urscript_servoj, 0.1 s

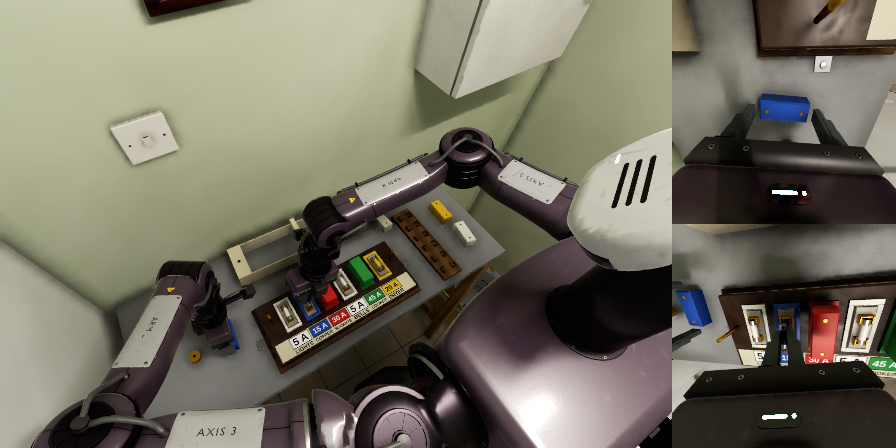R joints 86 -8 -101 78 -67 -1 -4, 404 175 930, 0 20 -98, 0 -98 -20, 9. L joints 101 66 -127 99 -63 0 -154, 438 379 891, 0 0 -100, -99 10 0, 82. Torso joints 791. Base. Camera 83 298 1734, 48 -30 -82, -51 -86 2
servoj([1.5020, -0.1420, -1.7710, 1.3561, -1.1624, -0.0147, -0.0780]) # right
rq_move(235) # right
servoj([1.7628, 1.1520, -2.2084, 1.7329, -1.1020, 0.0011, -2.6857]) # left
rq_move(64) # left
set_torso([0.791])
set_base([0.000, 0.000, 0.0000])

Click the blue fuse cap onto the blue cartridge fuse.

servoj([1.4895, -0.1433, -1.7823, 1.3512, -1.1494, -0.0240, -0.0834]) # right
rq_move(255) # right
servoj([1.7297, 1.1410, -2.2133, 1.7158, -1.0665, -0.0075, -2.6908]) # left
set_base([0.000, 0.000, 0.0002])
